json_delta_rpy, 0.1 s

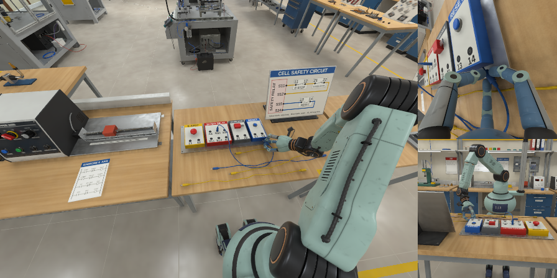R 461 -209 28, 62 40 -67, -56 -37 -74, 11, tips 0 -11 143, 14 4 144, -13 7 144. Base. Camera 45 200 715, 58 -8 -81, -14 -99 0

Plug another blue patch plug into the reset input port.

{"arm": {"position": {"x": 0.8, "y": -1.6, "z": 4.2}, "grip": 0.09}}
